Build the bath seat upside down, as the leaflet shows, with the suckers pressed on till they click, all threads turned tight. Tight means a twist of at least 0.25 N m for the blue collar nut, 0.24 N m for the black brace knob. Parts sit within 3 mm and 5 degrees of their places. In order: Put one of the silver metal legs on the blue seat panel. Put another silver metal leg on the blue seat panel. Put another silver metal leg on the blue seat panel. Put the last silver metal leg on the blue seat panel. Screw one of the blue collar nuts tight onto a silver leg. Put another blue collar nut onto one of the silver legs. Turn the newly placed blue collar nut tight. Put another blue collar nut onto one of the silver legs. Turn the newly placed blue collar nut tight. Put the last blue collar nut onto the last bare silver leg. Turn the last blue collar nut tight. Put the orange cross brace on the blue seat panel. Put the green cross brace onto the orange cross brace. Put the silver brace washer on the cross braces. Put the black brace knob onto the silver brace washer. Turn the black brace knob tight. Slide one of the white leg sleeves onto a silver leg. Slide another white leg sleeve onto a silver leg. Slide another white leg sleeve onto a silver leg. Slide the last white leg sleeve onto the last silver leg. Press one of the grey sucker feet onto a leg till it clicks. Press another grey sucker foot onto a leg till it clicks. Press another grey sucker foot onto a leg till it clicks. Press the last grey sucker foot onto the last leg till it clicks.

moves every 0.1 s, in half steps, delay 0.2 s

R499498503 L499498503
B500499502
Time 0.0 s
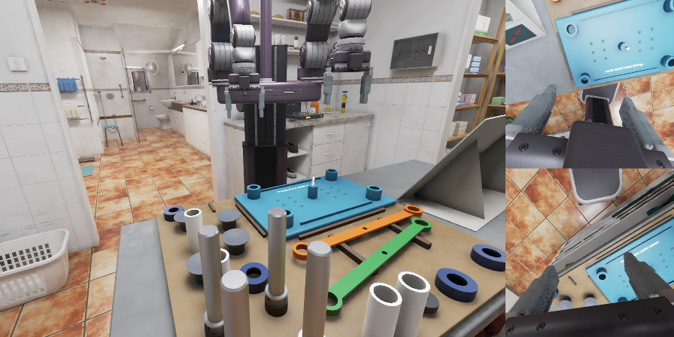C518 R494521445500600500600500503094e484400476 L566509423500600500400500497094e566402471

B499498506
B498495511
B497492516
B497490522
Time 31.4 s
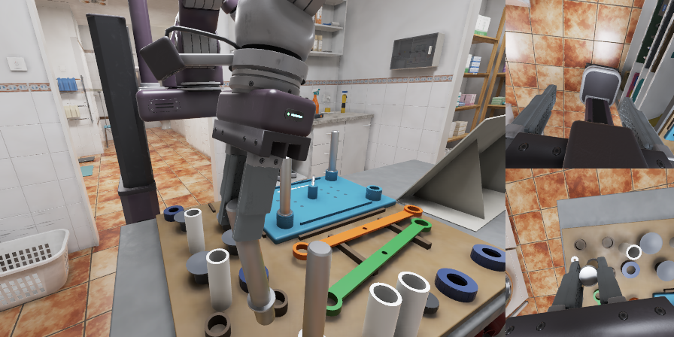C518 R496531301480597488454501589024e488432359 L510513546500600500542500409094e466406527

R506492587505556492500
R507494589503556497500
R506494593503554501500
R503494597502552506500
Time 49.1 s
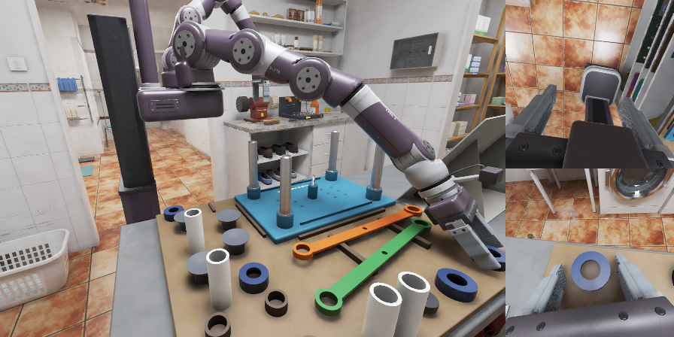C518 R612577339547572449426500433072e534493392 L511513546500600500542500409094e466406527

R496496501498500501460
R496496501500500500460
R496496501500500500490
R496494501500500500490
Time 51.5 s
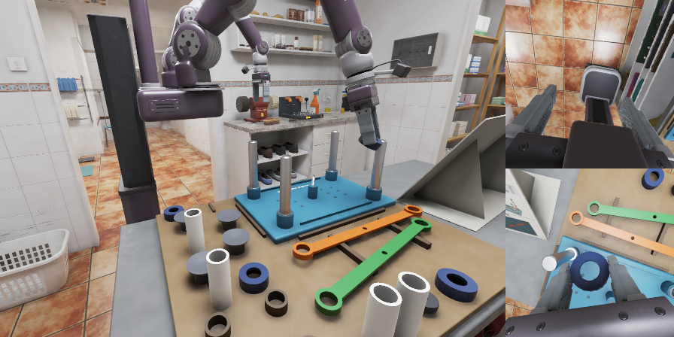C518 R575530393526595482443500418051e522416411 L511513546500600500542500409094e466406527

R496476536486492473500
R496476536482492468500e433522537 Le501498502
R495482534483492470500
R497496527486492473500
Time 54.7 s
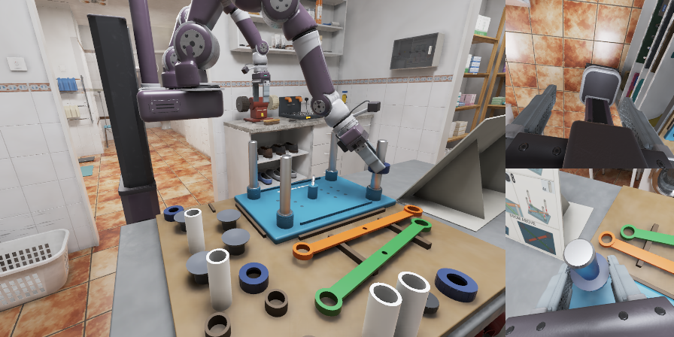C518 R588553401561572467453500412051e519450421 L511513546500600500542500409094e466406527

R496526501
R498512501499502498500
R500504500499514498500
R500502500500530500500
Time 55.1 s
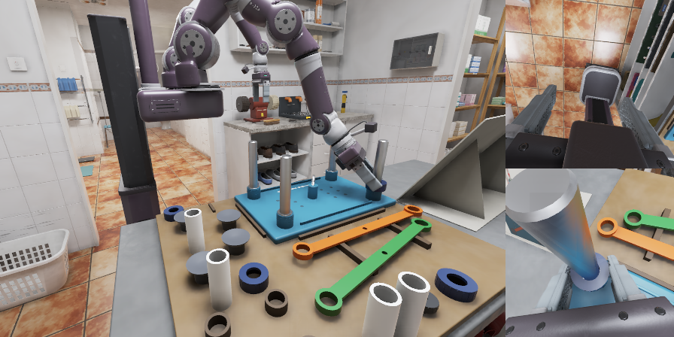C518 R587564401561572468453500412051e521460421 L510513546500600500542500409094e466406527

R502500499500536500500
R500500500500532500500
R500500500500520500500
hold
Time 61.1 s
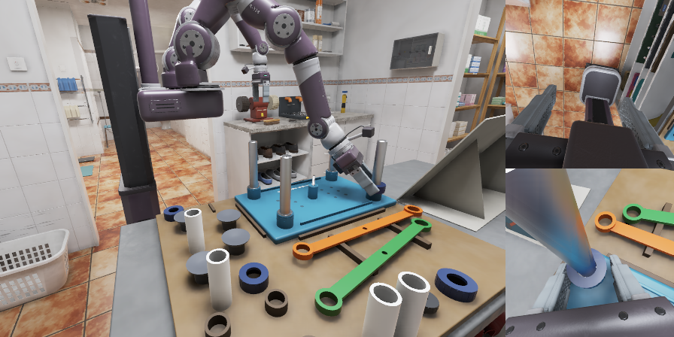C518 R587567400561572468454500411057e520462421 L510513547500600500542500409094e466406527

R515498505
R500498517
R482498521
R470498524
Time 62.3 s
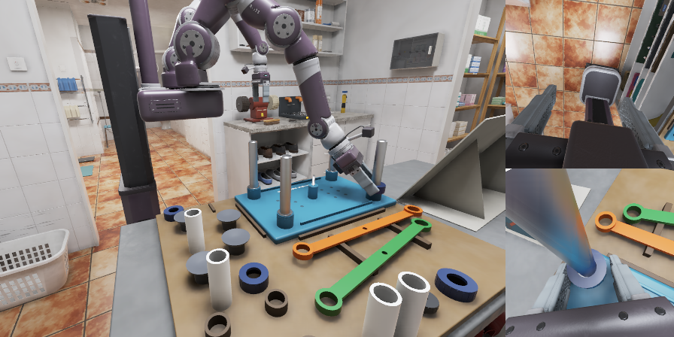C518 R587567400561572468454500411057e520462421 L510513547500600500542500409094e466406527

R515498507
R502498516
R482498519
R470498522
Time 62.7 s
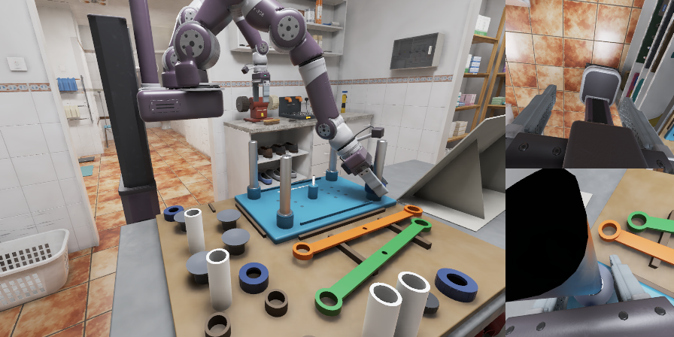C518 R591567399561572468453500412057e523463420 L510513546500600500542500409094e466406527

R465498521
R474498518
R488498509
R496498506
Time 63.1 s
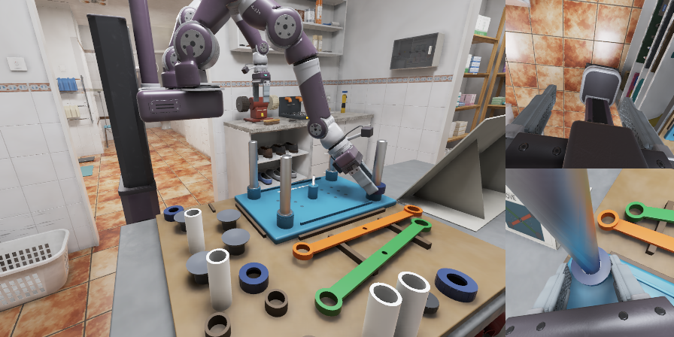C518 R585567403561572467453500412057e521462422 L511513546500600500542500409094e466406527

hold
hold
R496498499
R490498489
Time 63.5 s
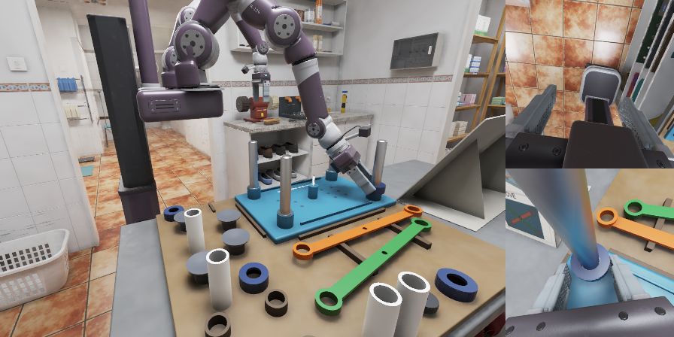C518 R585567403561572467453500412057e520462423 L511513546500600500542500409094e466406527

R498498482
R516498479
R526498478
R530498478
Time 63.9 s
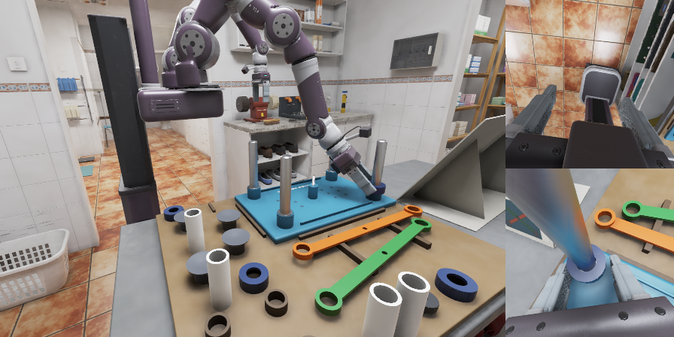C518 R585567401561572468454500411057e520462421 L510513547500600500542500409094e466406527

R526498489
R517498507
R502496516
R482498519
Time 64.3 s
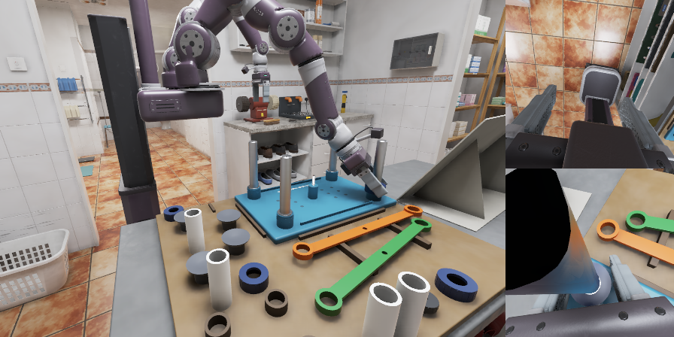C518 R591568399561572468453500412056e522464419 L510513546500600500542500409094e466406527

R470498522
R465496521
R470498511
R478498493
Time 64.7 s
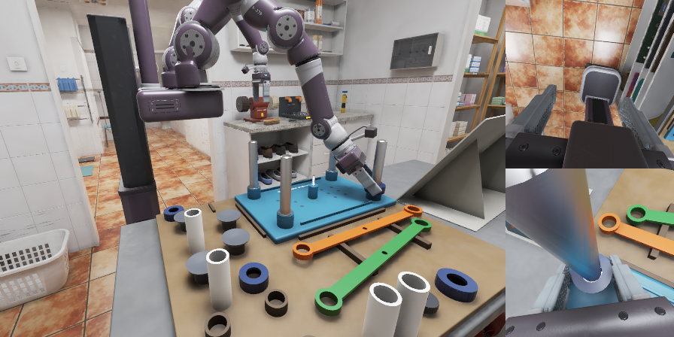C518 R587568402561572468453500412057e521463422 L511513546500600500542500409094e466406527

R493498481
R515498477
R528500477
R530498478
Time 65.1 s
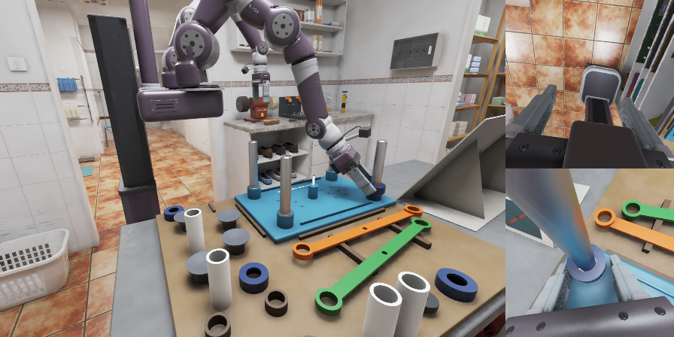C518 R585567401562572468454500411057e520462421 L510513547500600500542500409094e466406527

R526498489
R517498507
R499498515
R482498519
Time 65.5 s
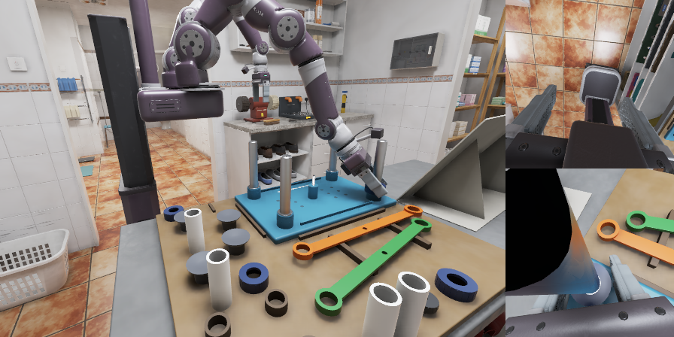C518 R591568399561572468453500412056e522464419 L510513546500600500542500409094e466406527

R470498522
R466496523
R471498513
R480498492
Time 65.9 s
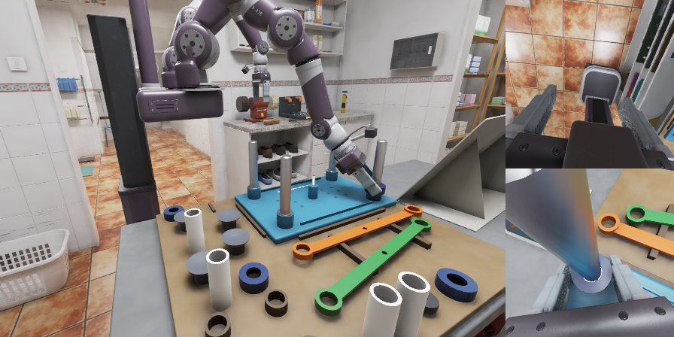C518 R587568402561572468453500412057e521463422 L511513546500600500542500409094e466406527

R494498483
R514498480
R528498477
R530498476
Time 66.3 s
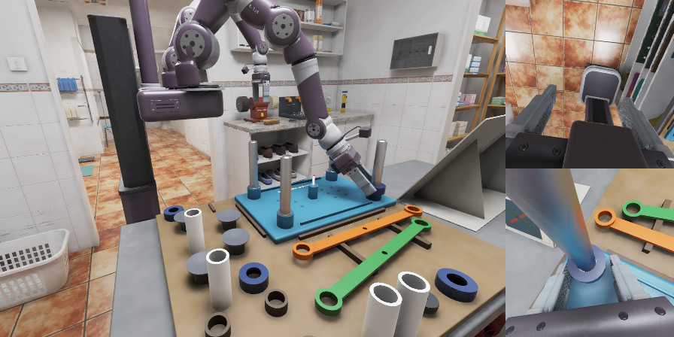C518 R585567401562572468454500411057e520462421 L510513547500600500542500409094e466406527

R526498489
R515498507
R502496516
R482498519
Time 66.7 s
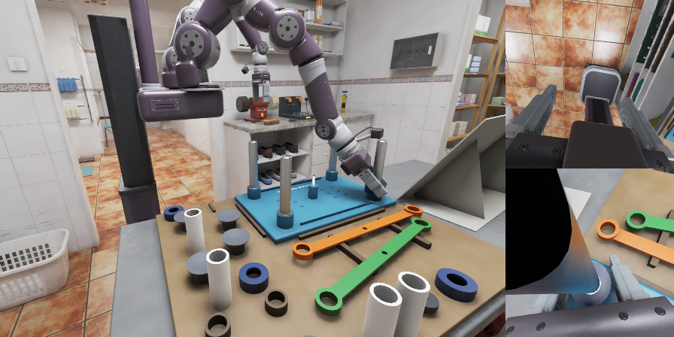C518 R591568399561572468453500412056e522464419 L510513546500600500542500409094e466406527

R471498521
R466496523
R468498512
R478498493
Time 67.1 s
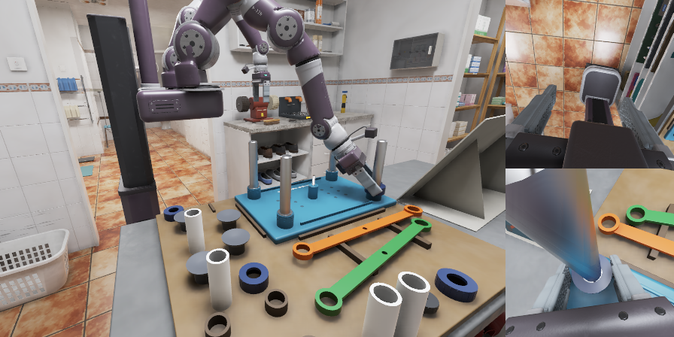C518 R587568402561572468453500412057e522463422 L511513546500600500542500409094e466406527

R496498482
R516498479
R528498477
R530498478
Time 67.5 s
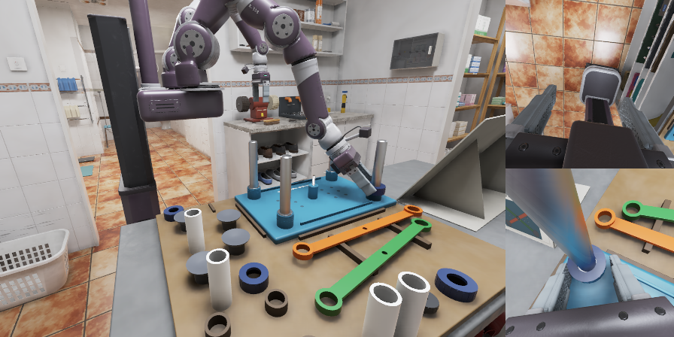C518 R585567401561572468454500411057e520462421 L510513547500600500542500409094e466406527

R526498489
R515496507
R500496517
R482498519
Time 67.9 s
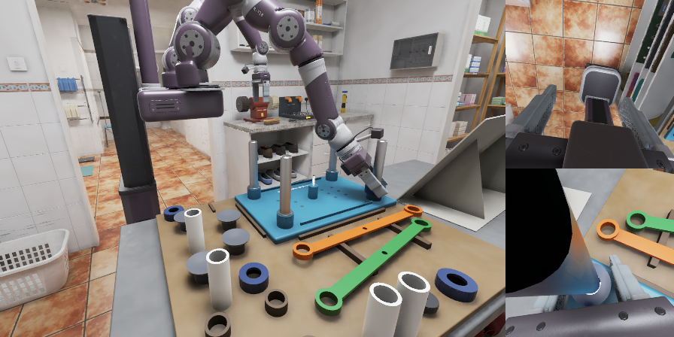C518 R591568399561572468453500412056e522464419 L510513546500600500542500409094e466406527

R470500522
R465498521
R471498513
R479500495
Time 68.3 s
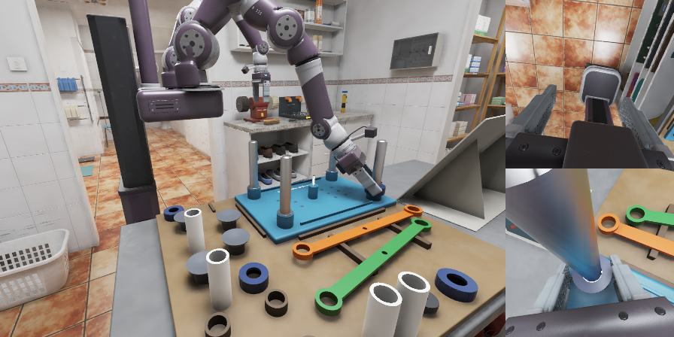C518 R587567402561572467453500412056e522463422 L511513546500600500542500409094e466406527

R494500483
R515498477
R528498477
R530498478
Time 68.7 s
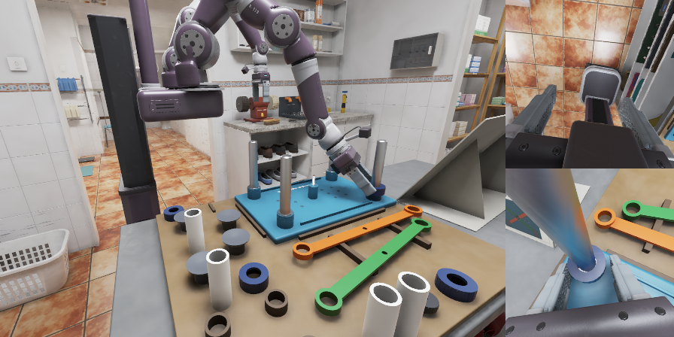C518 R585568401561572468454500411057e520462421 L510513546500600500542500409094e466406527

R526496489
R518496504
R502498516
R482498519
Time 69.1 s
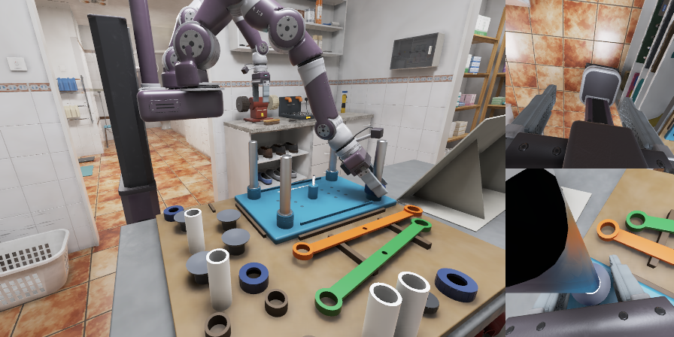C518 R591567399561572468454500411056e522464419 L510513546500600500542500409094e466406527

R468498522
R461496522
R465498510
R476498492
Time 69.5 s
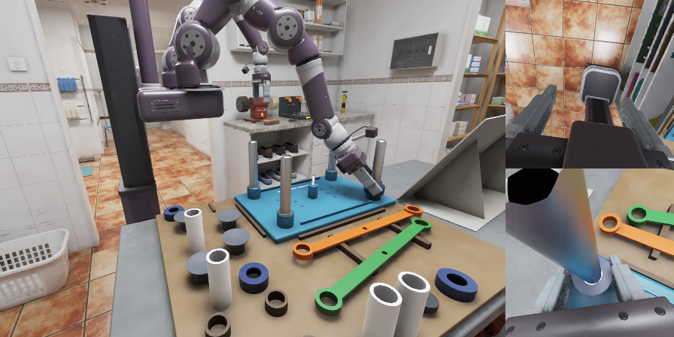C518 R587567402561572468453500412056e521463422 L511513546500600500542500409094e466406527

R494498483
R510500481
R512500487
R511498496
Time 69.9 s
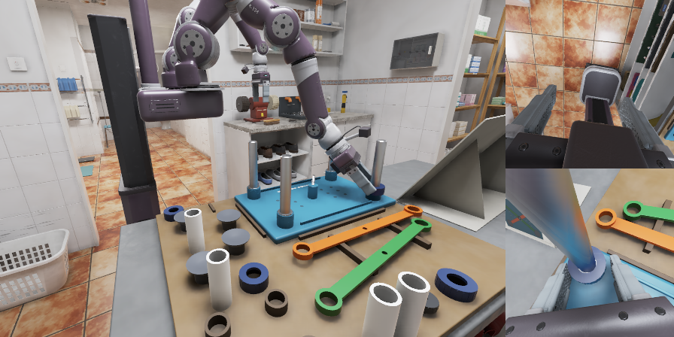C518 R584567402562572468454500411057e519462422 L510513547500600500542500409094e466406527

R506498500
hold
hold
hold
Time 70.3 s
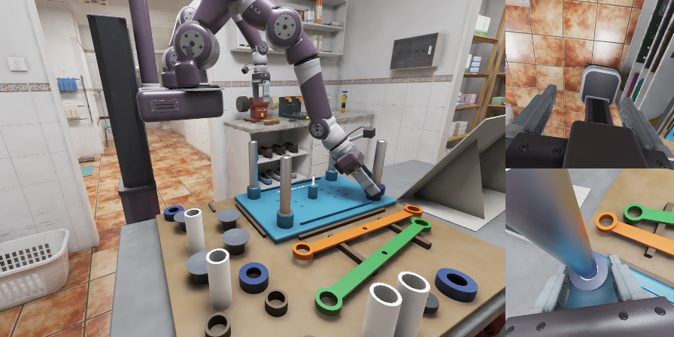C518 R587568401561572468453501412056e521463421 L511513546500600500542500409094e466406527

R498498501500500500460
R498498501500500500460
R497498499500500500460
R497498499500500500490
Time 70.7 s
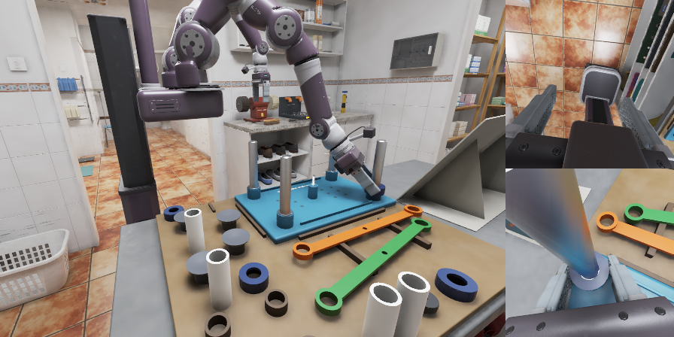C518 R587567401561572468453500412051e521463421 L510513546500600500542500409094e466406527

R497498499500500500490
R497498499500504500490
R497498499500508500500
R497498499500512500500
R497498499500512500500
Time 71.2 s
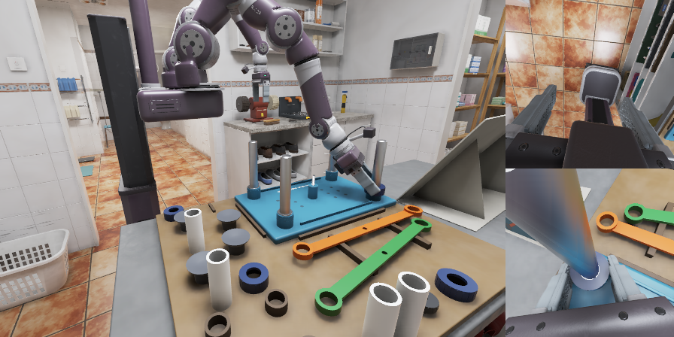C518 R587568401561572467453500412051e521463421 L510513546500600500542500409094e466406527

R497498499500510500500
hold
hold
R497498499500506500521
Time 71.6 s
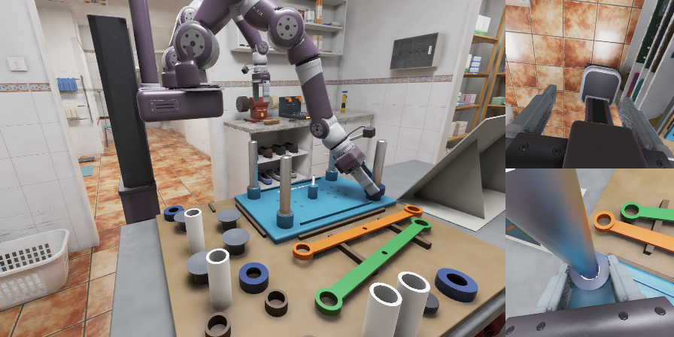C518 R587568401559572464448500414051e522463422 L510513546500600500542500409094e466406527

hold
hold
hold
R494494502
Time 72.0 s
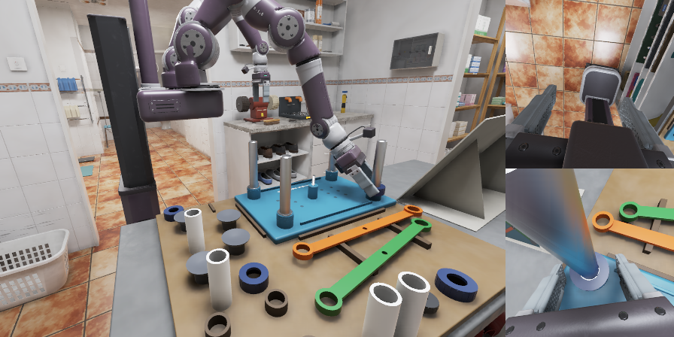C518 R587568401558572463447500416072e522462423 L511513546500600500542500409094e466406527

R484482508
R471468513
R453452511
R438448499
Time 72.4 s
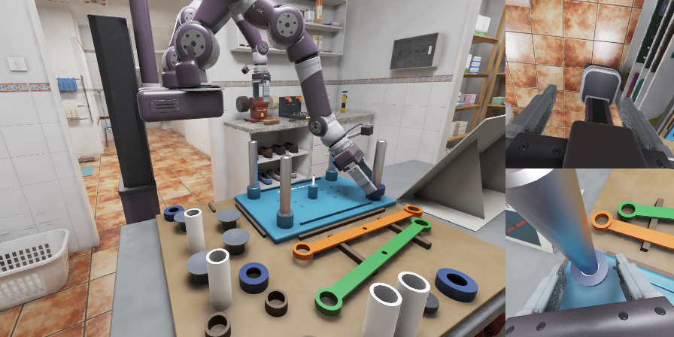C518 R585565402558572463446500416072e522461423 L511513546500600500542500409094e466406527

R434470464500506500500
R436496429498512501500
R438510412498516501500e494498453 Le502502499
R441514408500516500500e496502448
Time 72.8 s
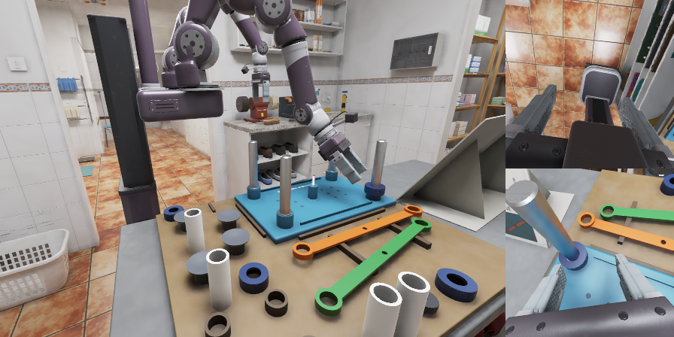C518 R572557398558572462444501417072e514451423 L510513546500600500542500409094e466406527

R447512406500516500500e493506445
R453512404498516501500e492510443
R467512402498516501500
R485514399498516501500
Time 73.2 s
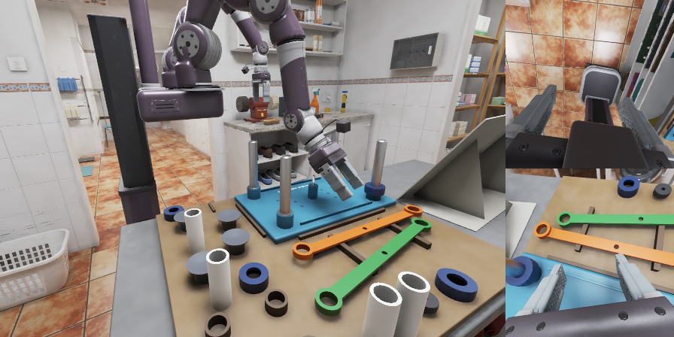C518 R561560378553572456435501424072e512451411 L511513546500600500542500409094e466406527

R508512399497516499500
R526512401499516498500
R541510409500516500500
R552508415498516501500
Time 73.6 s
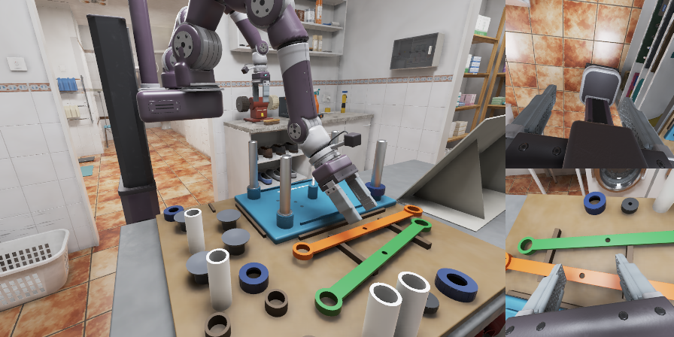C518 R560564357548572449427500432072e511456399 L510513546500600500542500409094e466406527

R559508417498516501500
R561508421500516500500
R558506424499514498500
R552504432499512498500
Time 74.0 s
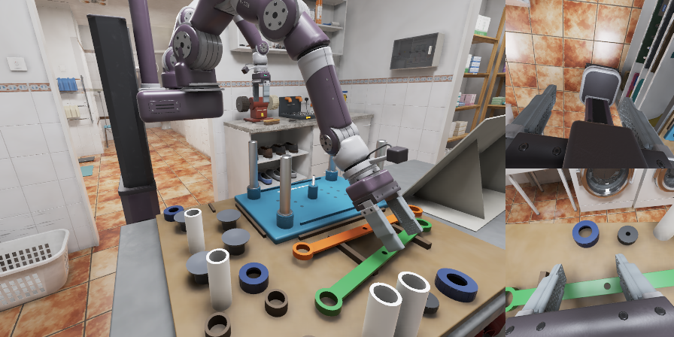C518 R570567340541572445420500440072e517463390 L511513546500600500542500409094e466406527

R539502448499510498500
R526500467499506498500
R514498484
R502496495
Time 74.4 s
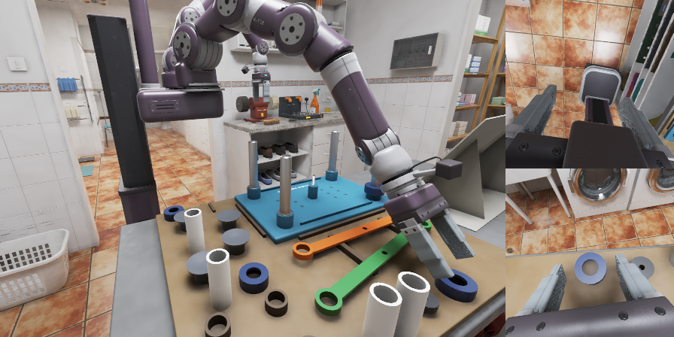C518 R581569325536572441415500448072e525471383 L511513546500600500542500409094e466406527

hold
hold
hold
hold
R498498501
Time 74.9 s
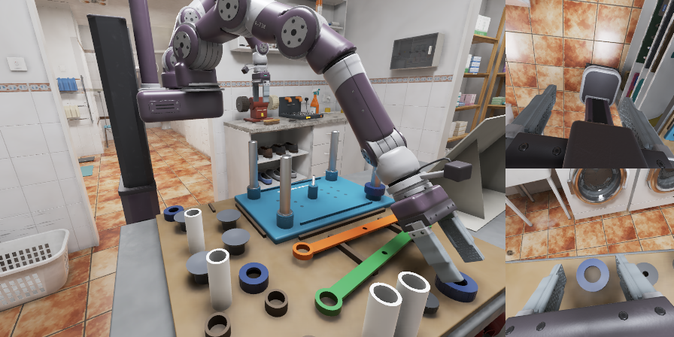C518 R583569323536572441414500448072e526472382 L511513546500600500542500409094e466406527

R499498498
hold
hold
R497500503
R495512504
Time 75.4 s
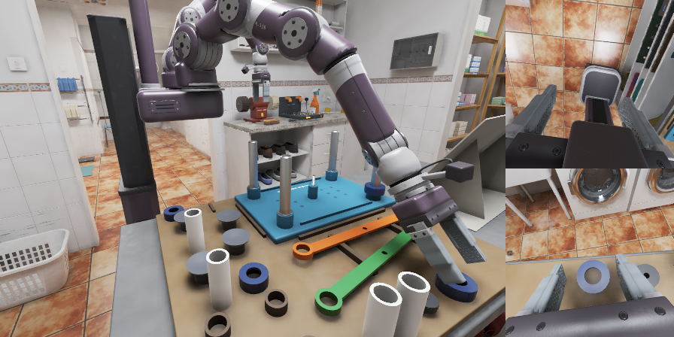C518 R584569323536572441414500448072e526473382 L511513546500600500542500409094e466406527

R493526505498498501500
R494530502
R496524501500498500500
R496516501
